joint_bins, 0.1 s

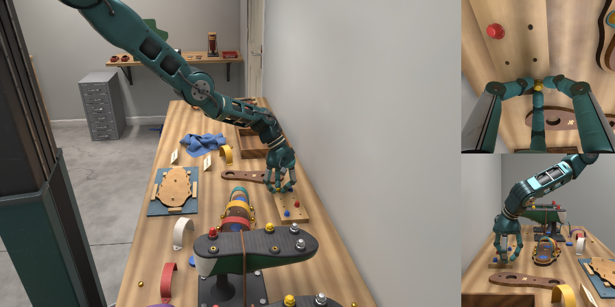R joints -15 37 28 -46 -53 -93, 567 70 34, 1 0 -100, -69 73 0, 18, tips 0 -17 153, 16 9 153, -15 9 152. Torso joints 827. Camera 193 -776 654, 21 86 -47, 97 -25 -2

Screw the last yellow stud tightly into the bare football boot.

128 128 127 128 128 128 0 128 130 128 127 127 128 129 127 128 128
